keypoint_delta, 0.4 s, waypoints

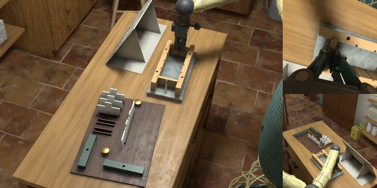R 215 1329 1624, -1 100 1, -29 0 -96, 11. Camera 1415, 1 72 70, 100 -2 0

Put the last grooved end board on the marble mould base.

R500511501497499489503499509
